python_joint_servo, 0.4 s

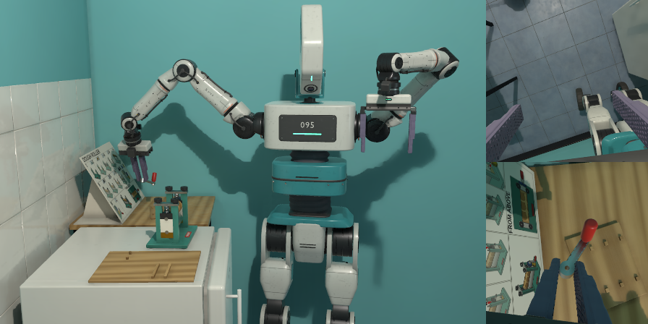R joints -6 136 -81 90 -26 53 117, 15 -692 147, -34 3 -94, 6 100 1, 21. L joints -12 137 36 111 -42 88 -140, 354 263 346, 0 0 -100, 0 -100 0, 128. Torso joints 402. Base. Camera 2016 181 607, -96 -21 -18, -21 98 -1
right.servo_j([-0.102, 2.373, -1.408, 1.564, -0.450, 0.925, 2.045])
right.gripper.move(0.021)
left.servo_j([-0.205, 2.388, 0.621, 1.931, -0.726, 1.528, -2.450])
left.gripper.move(0.128)
torso.move(0.402)
base.move(0.000, 0.000, 0.000)

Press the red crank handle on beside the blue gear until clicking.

right.servo_j([0.067, 2.382, -1.599, 1.598, -0.199, 0.783, 1.586])
right.gripper.move(0.000)
left.servo_j([-0.205, 2.387, 0.621, 1.932, -0.727, 1.528, -2.450])
